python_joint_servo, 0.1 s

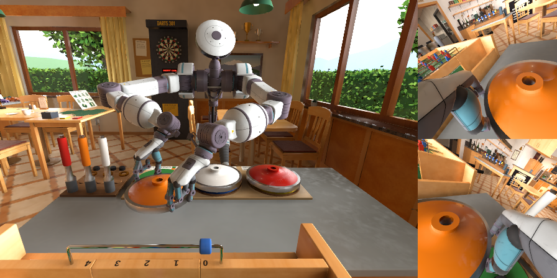R joints 108 54 -97 112 -138 93 -52, 725 -298 94, 11 6 -99, 47 -88 0, 32, tips 6 26 151, 20 103 155, 9 55 79. L joints 107 14 -90 64 77 -46 18, 903 -138 99, -9 -9 -99, -80 60 2, 29, tips 10 -29 151, 20 -102 155, 9 -56 79. Torso joints 406. Base. Camera 1502 -50 505, -96 1 -29, 1 100 1
right.servo_j([1.876, 0.934, -1.689, 1.958, -2.400, 1.629, -0.916])
right.gripper.move(0.032)
right.move_thumb(0.006, 0.026, 0.151)
right.move_index(0.020, 0.103, 0.155)
right.move_middle(0.009, 0.055, 0.079)
left.servo_j([1.871, 0.237, -1.566, 1.121, 1.339, -0.798, 0.319])
left.gripper.move(0.029)
left.move_thumb(0.010, -0.029, 0.151)
left.move_index(0.020, -0.102, 0.155)
left.move_middle(0.009, -0.056, 0.079)
torso.move(0.406)
base.move(0.000, 0.000, 0.000)

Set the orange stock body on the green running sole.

right.servo_j([1.888, 0.925, -1.681, 1.964, -2.411, 1.614, -0.926])
right.gripper.move(0.018)
right.move_thumb(0.021, 0.035, 0.151)
right.move_index(0.023, 0.082, 0.153)
left.servo_j([1.869, 0.238, -1.557, 1.154, 1.359, -0.792, 0.296])
left.gripper.move(0.014)
left.move_thumb(0.022, -0.036, 0.152)
left.move_index(0.023, -0.080, 0.153)
left.move_middle(0.009, -0.055, 0.080)
